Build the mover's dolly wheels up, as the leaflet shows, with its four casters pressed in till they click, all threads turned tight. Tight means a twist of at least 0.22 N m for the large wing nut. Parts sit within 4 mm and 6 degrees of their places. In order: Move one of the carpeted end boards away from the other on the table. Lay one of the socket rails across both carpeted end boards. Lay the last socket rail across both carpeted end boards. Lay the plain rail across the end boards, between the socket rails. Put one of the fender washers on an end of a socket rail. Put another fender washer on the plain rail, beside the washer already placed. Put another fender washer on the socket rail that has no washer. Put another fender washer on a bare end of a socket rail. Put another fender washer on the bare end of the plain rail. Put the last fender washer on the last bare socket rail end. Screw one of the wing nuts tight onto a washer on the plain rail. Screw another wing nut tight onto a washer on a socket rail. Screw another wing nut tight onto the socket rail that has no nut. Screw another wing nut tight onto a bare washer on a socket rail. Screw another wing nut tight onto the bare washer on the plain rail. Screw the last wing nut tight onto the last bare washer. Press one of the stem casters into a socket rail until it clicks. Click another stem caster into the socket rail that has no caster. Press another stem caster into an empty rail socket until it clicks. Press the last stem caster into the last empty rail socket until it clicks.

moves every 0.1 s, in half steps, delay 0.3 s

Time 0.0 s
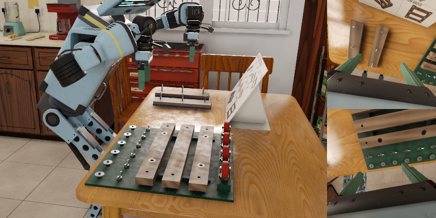C519 R482588570500600500489500401110e420567540 L536582675500600500489500401110e517541748

hold
B500503505
B499510518
B498518532
B498522541
B498522540
B499516529
B500507513
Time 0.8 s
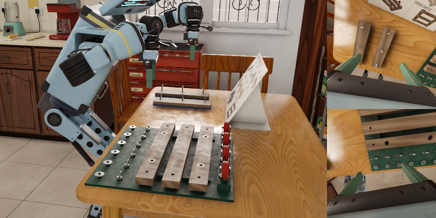C519 R490588579500600500495500400110e427567545 L537582688500600500495500400110e514541757

hold
hold
hold
hold
hold
